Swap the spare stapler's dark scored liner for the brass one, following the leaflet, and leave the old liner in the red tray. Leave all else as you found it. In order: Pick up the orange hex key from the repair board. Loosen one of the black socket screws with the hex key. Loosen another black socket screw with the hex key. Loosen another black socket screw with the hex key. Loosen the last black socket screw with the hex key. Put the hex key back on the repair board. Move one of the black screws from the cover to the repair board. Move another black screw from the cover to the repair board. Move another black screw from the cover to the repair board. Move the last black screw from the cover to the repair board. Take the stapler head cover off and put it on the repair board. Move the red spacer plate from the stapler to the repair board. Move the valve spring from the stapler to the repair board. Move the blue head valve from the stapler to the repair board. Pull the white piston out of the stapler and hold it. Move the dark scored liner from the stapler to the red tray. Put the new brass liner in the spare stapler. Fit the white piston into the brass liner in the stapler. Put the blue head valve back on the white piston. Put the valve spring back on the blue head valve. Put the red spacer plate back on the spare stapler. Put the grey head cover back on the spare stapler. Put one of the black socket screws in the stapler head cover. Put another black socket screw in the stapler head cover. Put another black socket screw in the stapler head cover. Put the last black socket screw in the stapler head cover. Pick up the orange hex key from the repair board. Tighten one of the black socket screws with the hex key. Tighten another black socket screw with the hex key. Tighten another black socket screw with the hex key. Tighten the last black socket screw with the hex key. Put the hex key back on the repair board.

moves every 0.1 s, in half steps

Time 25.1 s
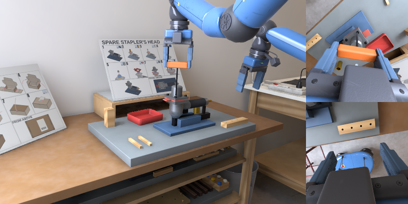C516 R597558509489598517583500555094e655522442 L525535494500600500405500532075e556497423

L498500500500604500500
L498500500500606500500
L500500498500604500500
L500498498500604500500
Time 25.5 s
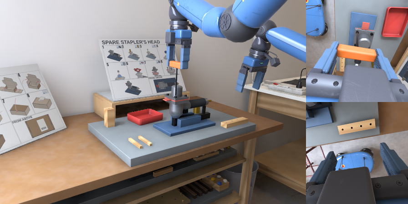C516 R596558509489598517583500555094e655522442 L524535494500600500458500591075e555497423

L500498498500604500500
L502498500500606500500
L502500500500606500500
L500500500500604500500
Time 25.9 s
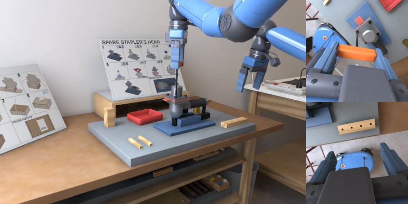C516 R597558509489598517583500555094e655522442 L524535494500600500537500593075e555497423

L498500500500604500500
L498498500500604500500
L500498500500606502500
L500498498500606502500
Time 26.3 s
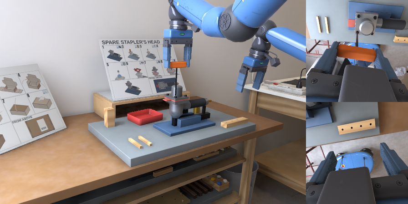C516 R597558509489598517583500555094e655522442 L524535494500600500593500536075e555496423

L502500498500604500500
L500500500500604500500
L500498500500604500500
L500498500500606500500
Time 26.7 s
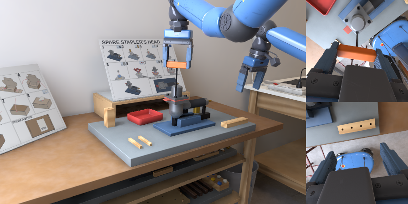C516 R597558509489598517583500555094e655522442 L524535494500600500591500458075e555497423

L500500500500606502500
L500498500500604502500
L502498500500604500500
L502498500500606500500
